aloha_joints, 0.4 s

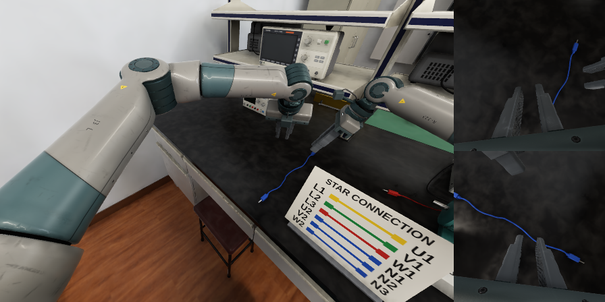R joints 88 50 -78 89 -80 80 -29, 690 -272 135, 14 36 -92, 93 -37 -1, 23. L joints 102 2 -94 83 -103 76 72, 697 -140 177, 44 -13 -89, -21 -98 3, 23. Torso joints 612. Base. Camera 142 9 546, 76 9 -65, 12 -99 0
[1.786, 0.034, -1.647, 1.454, -1.797, 1.331, 1.265, 0.18, 1.529, 0.875, -1.366, 1.560, -1.404, 1.395, -0.515, 0.18, 0.612, 0.000, 0.000, 0.000]

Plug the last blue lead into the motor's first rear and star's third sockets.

[1.786, 0.033, -1.648, 1.452, -1.798, 1.332, 1.264, 0.18, 1.528, 0.874, -1.366, 1.558, -1.405, 1.393, -0.515, 0.18, 0.612, 0.001, 0.000, 0.013]
